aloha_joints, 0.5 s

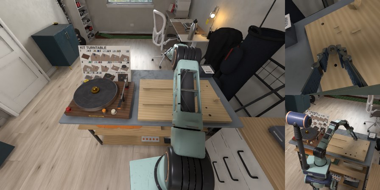R joints 16 61 3 59 -49 72 -63, 604 -341 77, -20 -65 -73, -94 34 -3, 27. Torso joints 356. Base. Camera -2 124 641, 66 -9 -74, -14 -99 0
[0.272, 1.059, 0.051, 1.035, -0.848, 1.249, -1.093, 0.20, 0.356, 0.000, 0.000, 0.000]

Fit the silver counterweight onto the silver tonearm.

[0.234, 0.880, 0.130, 1.186, -0.637, 1.181, -0.754, 0.12, 0.356, 0.000, 0.000, 0.000]
